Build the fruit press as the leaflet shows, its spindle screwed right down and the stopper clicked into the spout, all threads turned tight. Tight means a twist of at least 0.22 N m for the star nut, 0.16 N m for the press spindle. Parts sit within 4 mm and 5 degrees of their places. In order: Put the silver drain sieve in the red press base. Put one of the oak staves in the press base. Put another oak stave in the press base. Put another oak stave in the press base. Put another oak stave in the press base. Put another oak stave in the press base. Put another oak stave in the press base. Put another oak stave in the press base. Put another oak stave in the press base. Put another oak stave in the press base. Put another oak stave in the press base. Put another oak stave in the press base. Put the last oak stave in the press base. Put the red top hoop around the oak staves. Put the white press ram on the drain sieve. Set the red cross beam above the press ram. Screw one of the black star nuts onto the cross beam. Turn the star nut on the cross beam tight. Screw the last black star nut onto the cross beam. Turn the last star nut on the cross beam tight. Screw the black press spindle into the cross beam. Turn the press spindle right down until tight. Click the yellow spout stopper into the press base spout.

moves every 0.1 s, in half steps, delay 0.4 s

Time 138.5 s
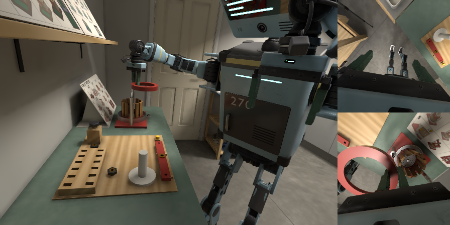C520 R453557519500600500414500551020e518523555 L564533345500600500431500572110e626510312

R452594551501492501500
R472606529501492501500
R487590512
R496562504500498500500
R500532500
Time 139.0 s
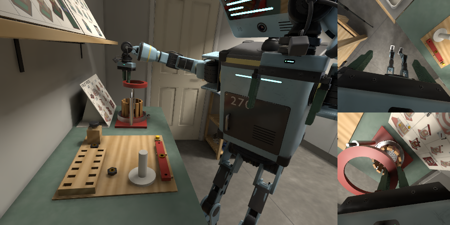C520 R434564544500600500409500541020e510521549 L564533345500600500431500572110e626510312

hold
R501500501
hold
R500502500
R500516500500500497500
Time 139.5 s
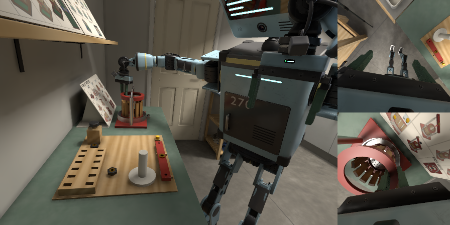C520 R430584548499600501407499537020e508522548 L564533345500600500431500572110e626510312

R499530499
R499534499
R501530499
R503526500
R501524499
R500514500
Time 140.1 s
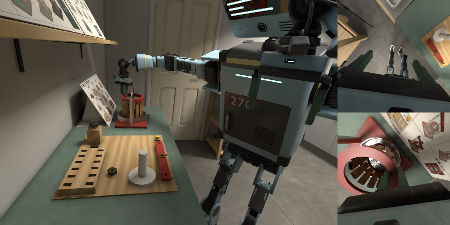C520 R430587548500600501407500537020e507522547 L564533345500600500431500572110e626510312

hold
hold
hold
R500506500501500499536
hold
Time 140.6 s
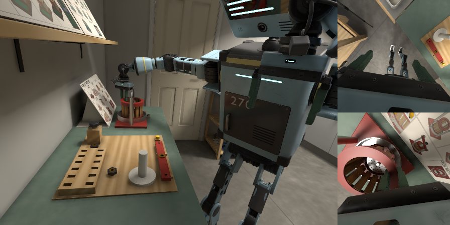C520 R430593548500600501407500537020e506523546 L565533345500600500431500572110e626510312

hold
hold
hold
hold
R500488500
R500468500
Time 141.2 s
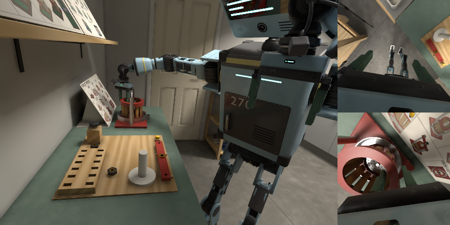C520 R430594548500600502407500537050e505523546 L564533345500600500431500572110e626510312

R499456487
R495460463
R488472429
R482488393
R484498372
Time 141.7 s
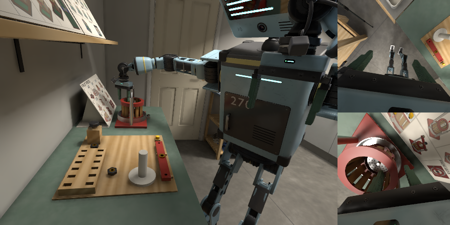C520 R430591548501600502407500537056e506523546 L564533345500600500431500572110e626510312

R492500364500498500500
R507498364
R523498368
R535498371
R545498372
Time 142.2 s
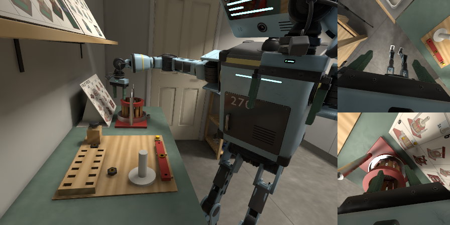C520 R427585526500600501407500537056e502524542 L564533345500600500431500572110e626510312

R556498376
R561498379e477502470
R563498380
R563496380
R566500380499498499500
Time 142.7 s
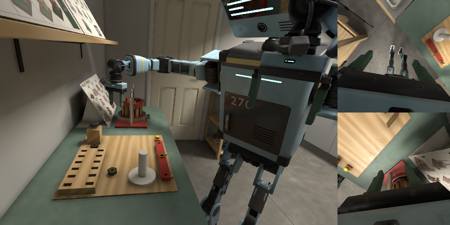C520 R433585489500600501407499536056e495527535 L564533345500600500431500572110e626510312

R564498382
R564496382500498500500
R566496380e466508414
R564498379e469504406
R564498382
